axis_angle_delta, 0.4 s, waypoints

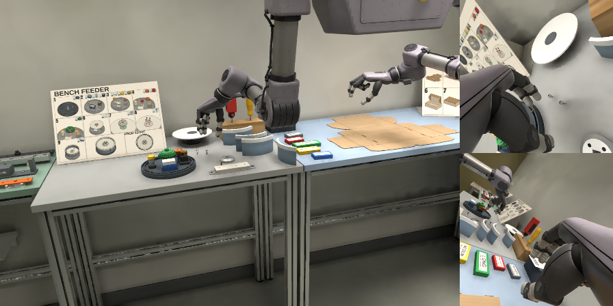R 430 -221 178, 25 51 -83, 37 74 56, 40, tips 15 19 124, 23 74 126, 5 75 125, -11 40 66, -27 38 60. L 453 365 104, -16 17 -97, -81 -58 3, 56, tips 15 -12 124, 24 -83 126, 5 -83 125, -11 -40 66, -27 -38 59. Base. Camera -885 591 503, 92 -20 -34, -23 -97 -6

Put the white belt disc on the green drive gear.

right position: 0.0 0.0 0.0; gripper: 4.1; thumb: 0.0 -0.1 0.0; index: 0.0 0.0 0.0; middle: 0.0 0.0 0.0; ring: 0.0 0.0 -0.1; little: 0.0 0.0 0.0
left position: 0.4 0.6 -1.1; rotation: 0.32 0.41 -0.85 28.3; gripper: 4.9; thumb: 0.0 -0.3 0.0; index: 0.0 0.5 0.0; middle: 0.0 0.5 0.0; ring: 0.0 0.0 0.1; little: 0.0 0.1 0.0
base: 0.0 0.0 0.0
